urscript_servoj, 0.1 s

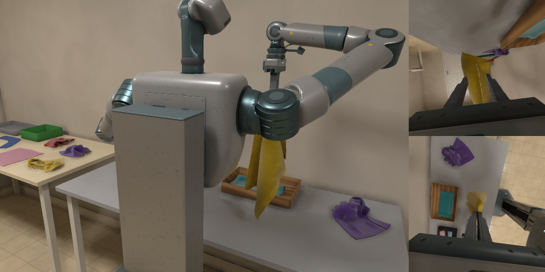R joints 116 35 -84 119 -61 97 -3, 448 -127 1338, 0 0 -100, -100 0 0, 4. L joints 46 54 -84 106 -23 33 -111, 461 73 989, -1 -98 -20, 100 -1 0, 55. Torso joints 860. Base. Camera -666 -417 1532, 85 45 -28, 47 -88 1
servoj([2.0286, 0.6108, -1.4686, 2.0840, -1.0600, 1.6911, -0.0475]) # right
rq_move(247) # right
servoj([0.7946, 0.9454, -1.4710, 1.8487, -0.4079, 0.5795, -1.9406]) # left
rq_move(146) # left
set_torso([0.860])
set_base([0.000, 0.000, 0.0000])

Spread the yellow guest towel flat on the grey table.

servoj([2.0282, 0.6113, -1.4693, 2.0851, -1.0609, 1.6898, -0.0445]) # right
rq_move(255) # right
servoj([0.7980, 0.8468, -1.5027, 1.8214, -0.4346, 0.4993, -1.9262]) # left
